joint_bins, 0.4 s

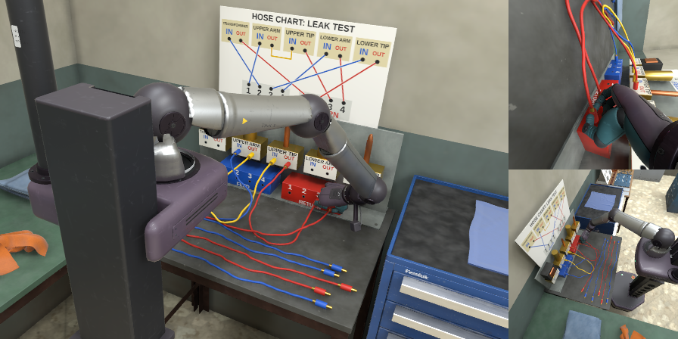R joints 32 100 -5 36 -112 -68 -7, 655 -198 31, 66 11 -74, -16 99 0, 2, tips 24 35 106, 18 59 108, 6 46 63, -10 43 55, -22 42 50. Torso joints 908. Base. Camera -553 -469 802, 80 36 -47, 44 -90 5

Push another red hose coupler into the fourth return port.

126 130 125 122 126 126 137 0 128 128 128 128 128 128 128 128 128 128 128 128 128 128 128 128 128 128 128
